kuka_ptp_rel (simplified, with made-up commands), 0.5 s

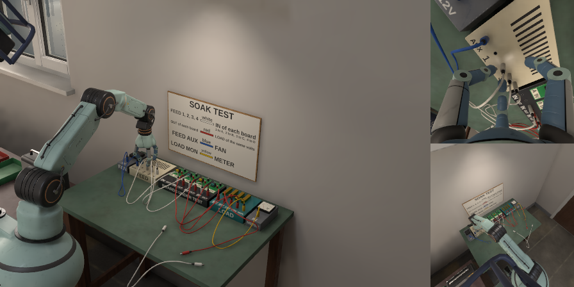R joints -11 46 68 -2 57 72, 601 119 85, 1 0 -100, 50 -87 0, 46, tips 0 -21 147, 45 26 147, -16 9 147. Torso joints 262. Base. Camera -757 -1201 1131, 74 51 -45, 58 -81 3

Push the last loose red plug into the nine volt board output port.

PTP_REL {A1 0.07, A2 -2.05, A3 -9.12, A4 0.19, A5 11.58, A6 0.02}
GRIP(46.8)
